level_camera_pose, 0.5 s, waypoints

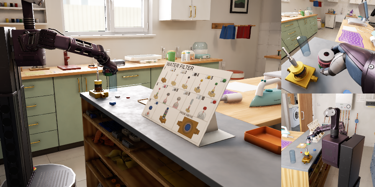R -193 253 1546, -28 82 50, 88 0 48, 41, tips 12 13 104, 20 66 105, 5 66 105, -8 35 47, -18 35 43. Base. Camera 419, 0 24 97, 100 1 0
R452563636472582550588500548041t500500500i500500500m500500500r500500500l500500500 B500500500

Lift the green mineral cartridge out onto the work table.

R457590631480582554594500534027t501518497i499490499m500490498l500501500
